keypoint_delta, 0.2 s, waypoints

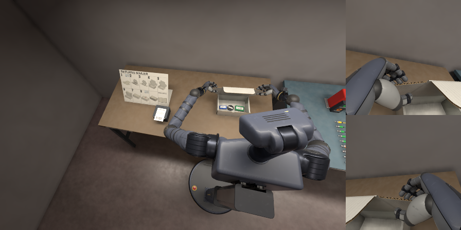R 533 995 672, -78 58 23, 29 0 96, 26, tips 15 27 124, 21 68 125, 4 67 125, -12 68 122, -28 70 110. L 231 993 715, 82 57 -1, -1 0 -100, 26, tips 15 -27 124, 21 -67 125, 4 -67 125, -13 -68 122, -28 -70 109. Base. Camera 2022, -9 89 45, 99 10 0

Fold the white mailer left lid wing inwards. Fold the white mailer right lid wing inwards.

R500500500502500504499500496t500503500i500497500m500496500r500495500l500495500 L500500500500500505500500495t500496500i500503500m500504500r500504500l500505500 B500500500
